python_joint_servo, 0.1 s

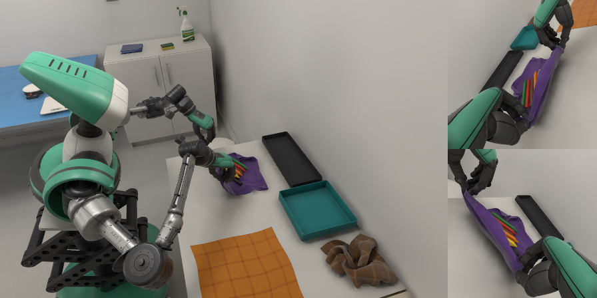R joints 92 59 -57 126 70 -79 36, 522 -129 92, 0 0 -100, 89 46 0, 0, tips 15 43 122, 21 55 125, 4 54 124, -13 51 122, -28 54 109. L joints 79 42 -41 127 61 -95 33, 507 83 100, 0 1 -100, -85 53 1, 0, tips 16 -47 121, 22 -56 125, 4 -54 125, -13 -50 122, -28 -52 110. Torso joints 87. Base. Camera 399 -846 802, 15 77 -63, 97 -24 -5
right.servo_j([1.611, 1.028, -0.999, 2.206, 1.222, -1.384, 0.630])
right.gripper.move(0.000)
right.move_thumb(0.015, 0.043, 0.122)
right.move_index(0.021, 0.055, 0.125)
right.move_middle(0.004, 0.054, 0.124)
right.move_ring(-0.013, 0.051, 0.122)
right.move_little(-0.028, 0.054, 0.109)
left.servo_j([1.377, 0.731, -0.722, 2.210, 1.070, -1.650, 0.573])
left.gripper.move(0.000)
left.move_thumb(0.016, -0.047, 0.121)
left.move_index(0.022, -0.056, 0.125)
left.move_middle(0.004, -0.054, 0.125)
left.move_ring(-0.013, -0.050, 0.122)
left.move_little(-0.028, -0.052, 0.110)
torso.move(0.087)
base.move(0.000, 0.000, 0.000)

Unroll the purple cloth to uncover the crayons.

right.servo_j([1.578, 1.067, -0.989, 2.244, 1.256, -1.337, 0.561])
right.move_thumb(0.016, 0.048, 0.120)
right.move_index(0.020, 0.050, 0.123)
right.move_middle(0.004, 0.055, 0.124)
left.servo_j([1.335, 0.768, -0.694, 2.256, 1.155, -1.621, 0.475])
left.move_thumb(0.018, -0.064, 0.113)
left.move_index(0.020, -0.042, 0.119)
left.move_middle(0.004, -0.047, 0.122)
left.move_little(-0.027, -0.052, 0.110)
